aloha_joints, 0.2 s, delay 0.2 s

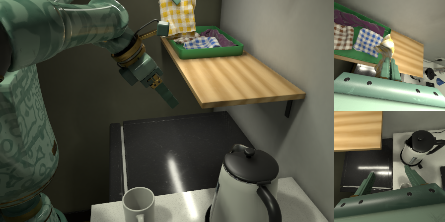R joints 145 48 -122 125 -110 74 45, 464 -188 398, 56 10 -82, 17 -99 0, 82. L joints 134 41 -101 82 124 -85 -109, 593 225 544, 64 -19 -74, -2 -97 23, 3. Torso joints 406. Base. Camera 348 -768 679, 18 86 -48, 98 -21 -1
[2.330, 0.723, -1.760, 1.435, 2.159, -1.477, -1.905, 0.02, 2.527, 0.837, -2.123, 2.174, -1.928, 1.289, 0.779, 0.74, 0.406, 0.000, 0.000, 0.000]

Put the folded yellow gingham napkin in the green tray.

[2.171, 0.542, -1.676, 0.941, 2.274, -1.495, -2.192, 0.00, 2.526, 0.837, -2.123, 2.174, -1.927, 1.288, 0.778, 0.74, 0.406, 0.000, 0.000, 0.000]
